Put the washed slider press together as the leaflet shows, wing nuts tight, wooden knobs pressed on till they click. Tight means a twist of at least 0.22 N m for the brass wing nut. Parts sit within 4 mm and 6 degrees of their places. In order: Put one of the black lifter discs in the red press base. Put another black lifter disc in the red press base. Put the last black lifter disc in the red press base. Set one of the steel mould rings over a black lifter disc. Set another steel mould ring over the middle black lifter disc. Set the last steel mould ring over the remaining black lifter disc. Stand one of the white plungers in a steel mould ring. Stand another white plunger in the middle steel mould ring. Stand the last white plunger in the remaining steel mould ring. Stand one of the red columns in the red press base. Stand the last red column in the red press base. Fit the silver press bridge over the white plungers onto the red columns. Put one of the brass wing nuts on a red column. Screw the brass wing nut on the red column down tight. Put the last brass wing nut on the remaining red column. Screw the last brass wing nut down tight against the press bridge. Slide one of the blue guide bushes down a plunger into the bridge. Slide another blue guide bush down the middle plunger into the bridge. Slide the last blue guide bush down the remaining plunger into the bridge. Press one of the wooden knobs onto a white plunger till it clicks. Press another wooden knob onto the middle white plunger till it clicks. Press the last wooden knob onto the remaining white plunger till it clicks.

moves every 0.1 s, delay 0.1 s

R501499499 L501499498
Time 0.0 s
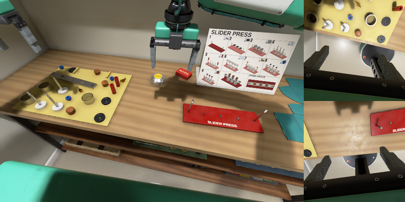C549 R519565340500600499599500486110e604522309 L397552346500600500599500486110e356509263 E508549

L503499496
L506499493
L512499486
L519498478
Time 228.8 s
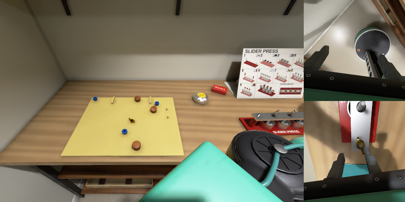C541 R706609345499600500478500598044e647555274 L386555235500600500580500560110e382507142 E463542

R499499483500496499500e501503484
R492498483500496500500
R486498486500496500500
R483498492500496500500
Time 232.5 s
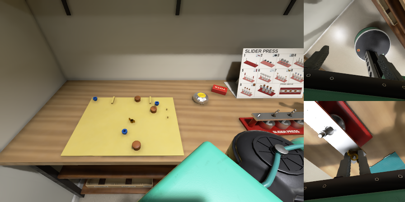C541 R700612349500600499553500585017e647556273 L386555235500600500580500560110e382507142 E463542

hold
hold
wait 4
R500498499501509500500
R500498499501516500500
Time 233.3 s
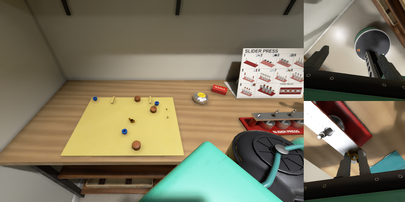C541 R700612349500600500555500584017e647556273 L386555235500600500580500560110e382507142 E463542

R500498499500513500500
hold
hold
R499498499501503500513
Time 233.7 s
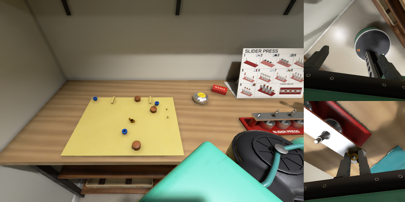C541 R700612349500600500564500577017e647556273 L386555235500600500580500560110e382507142 E463542

hold
hold
R500498499500502500500
hold
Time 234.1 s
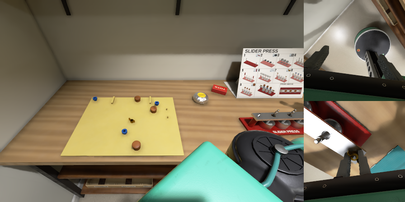C541 R700612349500600500564500576017e647556273 L386555235500600500580500560110e382507142 E463542

R499498499
R499498499
R499492499
R497485499
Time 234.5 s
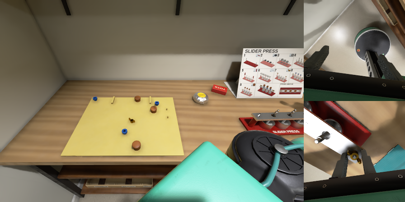C541 R700611349500600500566500575030e647556273 L386555235500600500580500560110e382507142 E463542

R489474499500498500500
R478467499500495500503e499487489
R464471500500491500500e499492483
R453480501500488500504
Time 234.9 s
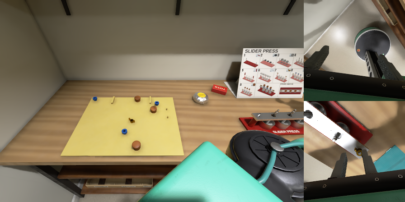C541 R693600349500600500562500579033e647551270 L386555235500600500580500560110e382507142 E463542

R447489501500485500500
R446495501500482500500
R447498501500481501500e499503487
R448499501500481501500e500506492
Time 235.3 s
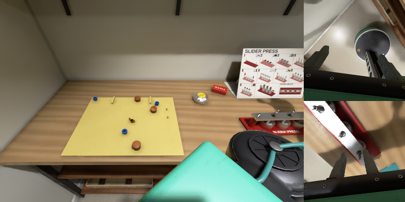C541 R671596350501600500541500591037e647549262 L386555235500600500580500560110e382507142 E463542

R451499501500481501500
R453499501500481501500
R454500500500481501500
R456499500500481501500e500502502
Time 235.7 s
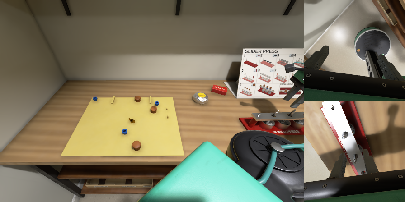C541 R650596350501600500514500599037e646550259 L386555235500600500580500560110e382507142 E463542

R458499501500481501500e501505505
R459499501500481500500e501503508
R460499501500481500500e501501509
R461499500500482501500e501503510
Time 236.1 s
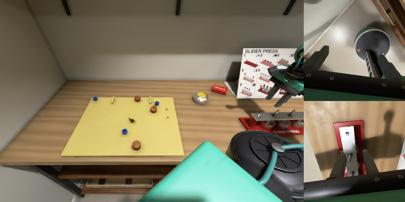C541 R631596351501600500485500599037e647551260 L386555235500600500580500560110e382507142 E463542

R462498500500482501500e501503511
R463499500500481500500e501503514
R463499500500481500500e501504516
R463499500500481501500
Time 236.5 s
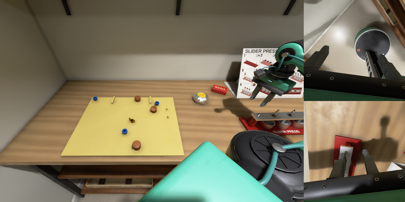C541 R615596351501600500457500590037e647552265 L386555235500600500580500560110e383507142 E463542

R464500500500481501500
R464500500500482500500
R464500500500482500500
R464501500500481500500e499505525
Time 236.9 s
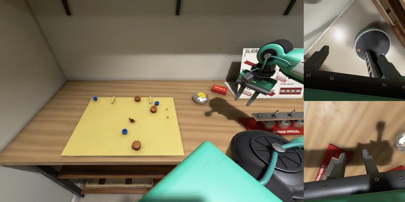C541 R599596352501600500434500575037e647552273 L386555235500600500580500560110e383507142 E463542

R465501501500481500500
R465501500500482501500
R464502500500482501500
R464502500500481500500
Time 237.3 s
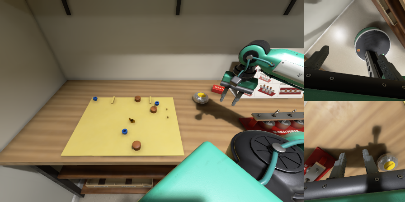C541 R583597352500600500415500553037e647553285 L386555235500600500580500560110e383507142 E463542

R464503500500481500500
R464503500500482500500e491505535
R464503499500482500500e490508536
R464503499500481501500
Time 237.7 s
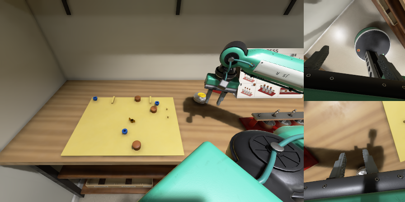C541 R567598353501600500404501527037e643554300 L386554235500600500580500560110e383507142 E463542

R464504500500481501500
R463505500500482500500
R462505500500482500500
R462505499500481500500
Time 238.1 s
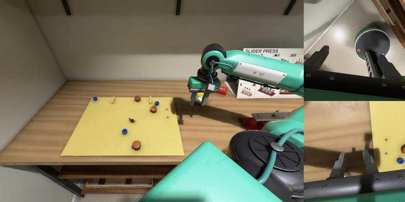C541 R551600353501600500400501498037e636557317 L386555235500600500580500560110e383507142 E463542

R461505499500481500500
R460506500500481501500
R459507500500482501500
R458508500500482500500
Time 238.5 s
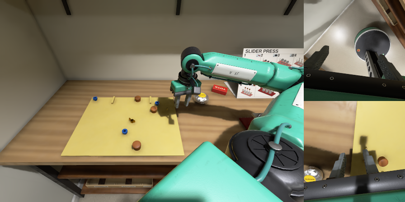C541 R533603354500600500405500469037e625561334 L386555235500600500580500560110e383507142 E463542

R456509500501481500500
R455510500501481501500e457508534
R453511500500482501500
R451511500500482501500
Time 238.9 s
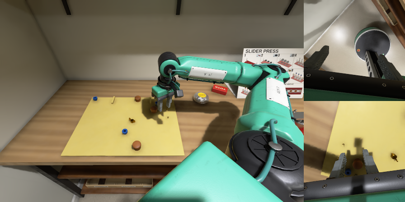C541 R514608354501600500417500444037e607565350 L386555234500600500580500560110e383507142 E463542

R449513500500482500500
R449514500500483500500
R451514500501486501500
R457513500501488501500
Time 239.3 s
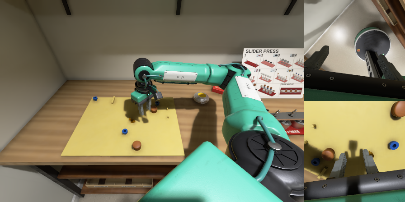C541 R491614355501600499435500424037e585570362 L387555234500600500580500560110e383507141 E463542

R467513500500491501500
R477514500500494501500
R487511500
R495506499
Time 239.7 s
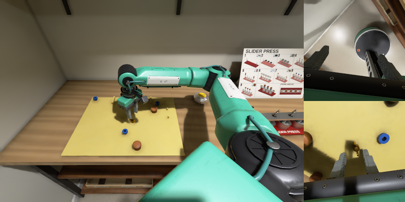C541 R478620355500600499445500417037e570575367 L387555234500600500580500560110e383507141 E463542

R499502500
hold
R501499500500499500500
hold
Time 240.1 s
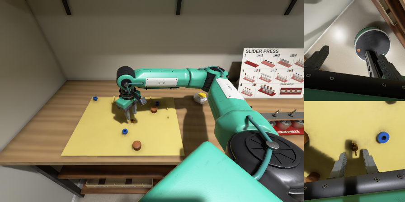C541 R477622355500600500445500417037e568576367 L387555234500600500580500560110e383507141 E463542

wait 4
R502500499
hold
R502500500
hold
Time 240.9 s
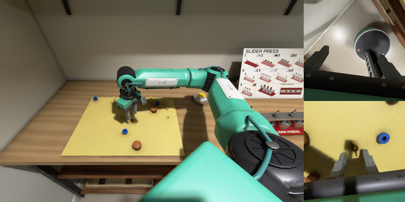C541 R477622355500600500445500416037e568576367 L387555234500600500580500560110e383507141 E463542

hold
R501502499501499500500
R501505498501498500500
R501513498500497500500
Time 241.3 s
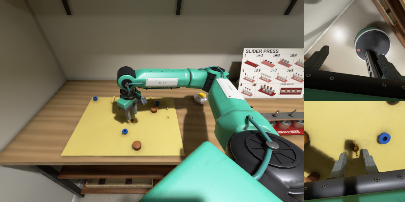C541 R478622355500600500446500416037e568576367 L387555234500600500580500560110e383507141 E463542

R501519498500497500500
R501518499500498500500
R500514499
R501509499
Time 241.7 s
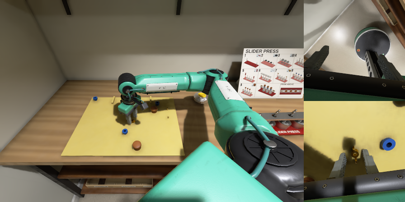C541 R478629355500600500449500414037e569579366 L387555234500600500580500560110e383507141 E463542

R501504499
hold
hold
R500499500500500500471
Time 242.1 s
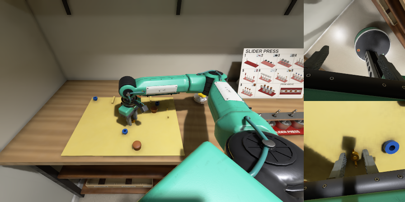C541 R478632355501600500449500414037e569580366 L387555234500600500580500560110e383507141 E463542

hold
R501500499
hold
hold
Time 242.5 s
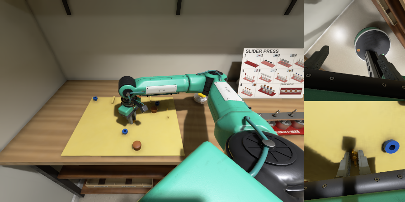C541 R477632355501600500449500414017e569580366 L387555234500600500580500560110e383507141 E463542

hold
R502494500
R504487499
R513478499500498501500
R525473499500497500500e523484497
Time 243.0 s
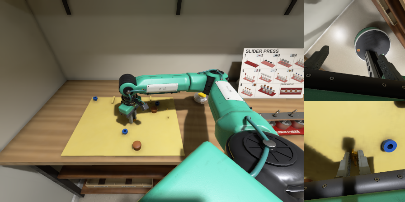C541 R479628354500600500450500414017e569579366 L387555234500600500580500560110e383507141 E463542

R537474498500495500500e535481493
R546478498500493500500
R550481498500492500500
R550482499500491499500
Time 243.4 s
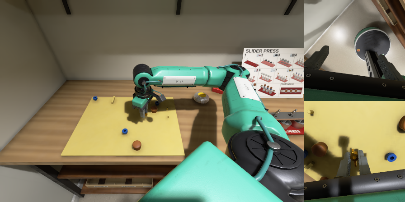C541 R495618354499600501457500410017e585572363 L387554234500600500580500560110e383507141 E463542

R551483499500490499500
R551484498500489499500
R551485498500488499500
R551486498500488500500
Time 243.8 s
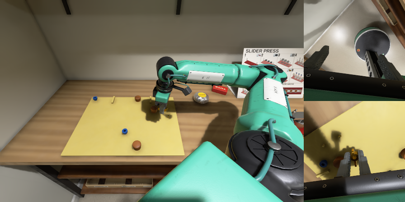C541 R517610353500600501472501404017e606566351 L386554234500600500580500560110e383507141 E463542

R552487498500487500500
R552487498500487499500
R552489498500487499500
R552490498500486499500
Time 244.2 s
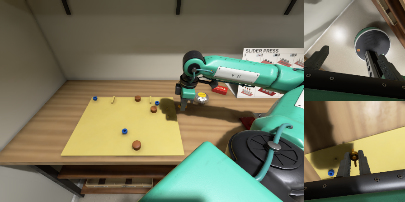C541 R540605353500600500492500400017e627560332 L386554234500600500580500560110e383507142 E463542

R552491498500486499500
R552492497500486499500e525492447
R553493498500486499500e521495447
R553494498500486500500e517496447
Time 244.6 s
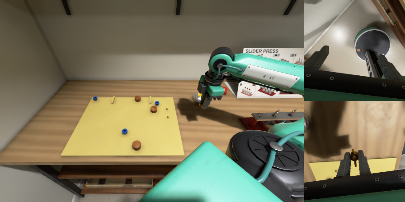C541 R563602352500600500513500401017e640555308 L386555235500600500580500560110e383507142 E463542

R553495497500486500500e513499449
R552496497500487499500
R552497498500488499500
R553499498500488499500
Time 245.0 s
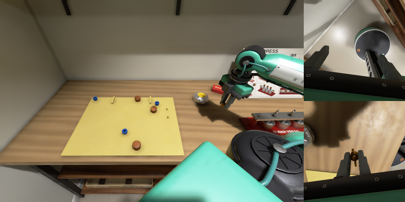C541 R586600351500600500533500406017e647555285 L386555235500600500580500560110e383507142 E463542

R553500498501488499500e502502464
R551500498501489499500e501505469
R547501497500491499500e500503475
R543502498500493499500e499501481
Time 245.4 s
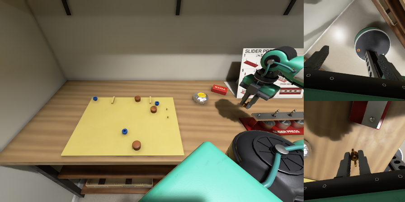C541 R608601351499600500549500413017e648555269 L386555235500600500580500560110e382507142 E463542

R536504498500495499500e499501486
R529505498500496499500e499502490
R521506499e500503492
R514507499500498500500e500503495
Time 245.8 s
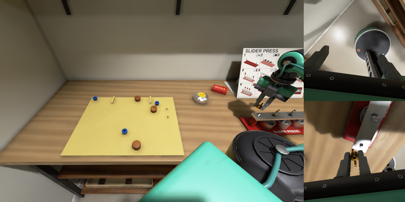C541 R623602350500600500555500416017e647555262 L386554235500600500580500560110e383507142 E463542

R508505500
R503503499
R501500499
hold
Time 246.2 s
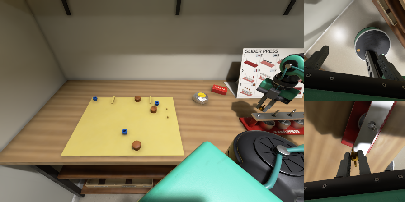C541 R626605350500600500556500417017e647557261 L386555235500600500580500560110e382507142 E463542

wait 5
R499500499
hold
R499499499
hold
hold
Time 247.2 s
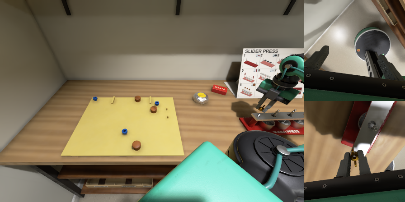C541 R626605350500600500556500417017e647557260 L386555235500600500580500560110e382507142 E463542

R499501495
R498502491
R498503491
R499504494
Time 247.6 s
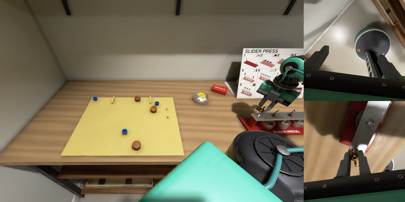C541 R625606348500600500556500417017e647557259 L386555235500600500580500560110e382507142 E463542

R500505497
R500505499
R500505499
R499506499
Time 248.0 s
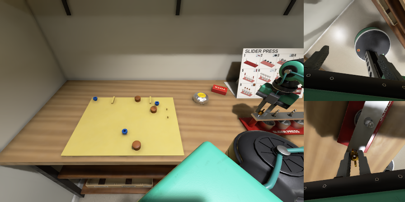C541 R625609347500600500556500417017e647557257 L386555235500600500580500560110e382507142 E463542

R500506499
R500505499
hold
hold
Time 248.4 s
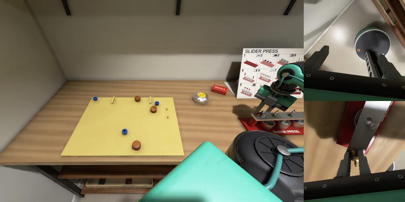C541 R625611347500600500556500417017e647557257 L386555235500600500580500560110e382507142 E463542

R499500499500523500500e500501501
R499500499500546500500e500500501
R499500499500554501500
R499500499501554501500e500499498
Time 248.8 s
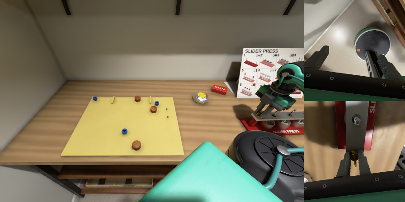C541 R625611347500600500515500401017e647557257 L386555235500600500580500560110e382507142 E463542

R499500499501554501500
R499500499500551501527e500499499
R499500499500532500500
R500500499500511500500
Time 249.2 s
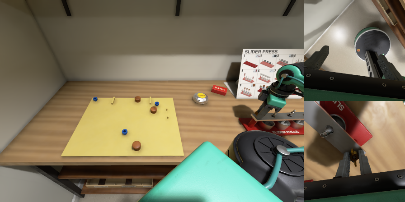C541 R625612347500600500443500418031e647556257 L386555235500600500580500560110e382507142 E463542

hold
R500498499
R498493497
R497488493
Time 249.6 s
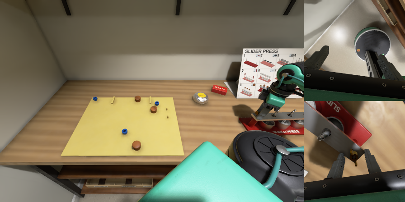C541 R625611346500600500440500420044e647556257 L386555235500600500580500560110e382507142 E463542

R502491488500498500500
R508497484500496500500
R506499483500496500500
R501499483500496500500e497505482
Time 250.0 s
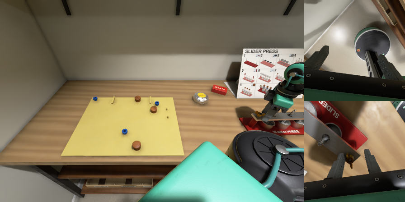C541 R626608341500600500443500418044e646555252 L386555235500600500580500560110e383507142 E463542

R494500486500496500500e497503488
R488500489500495500500e498501493
R484499495500495500500
R482499501500496500500
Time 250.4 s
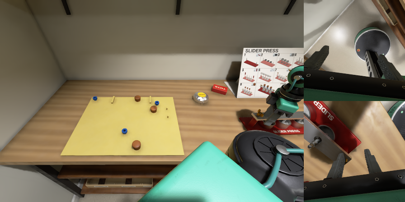C541 R623608336500600500449501414044e645556246 L386554235500600500580500560110e383507142 E463542

R483500507500496500500
R485500512500495501500
R492500515500495501500
R499499516500495500500
